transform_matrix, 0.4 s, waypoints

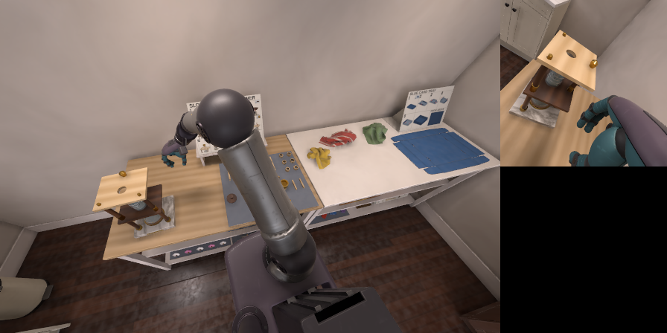R 546 289 334, 0 2 -100, 24 97 2, 35, tips 15 22 124, 23 72 126, 6 72 125, -10 40 66, -21 39 60. Base. Camera 13 131 918, 57 -19 -80, -32 -95 0
matrix: -0.970 0.244 -0.003 0.546 0.244 0.969 0.021 0.289 0.008 0.020 -1.000 0.334; gripper: 0.035; thumb: 0.015 0.022 0.124; index: 0.023 0.072 0.126; middle: 0.006 0.072 0.125; ring: -0.010 0.040 0.066; little: -0.021 0.039 0.060
base: 0.000 0.000 0.000

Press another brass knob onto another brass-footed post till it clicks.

matrix: -0.934 0.358 -0.004 0.533 0.358 0.934 0.014 0.132 0.008 0.012 -1.000 0.275; gripper: 0.036; index: 0.023 0.072 0.125; little: -0.021 0.039 0.059
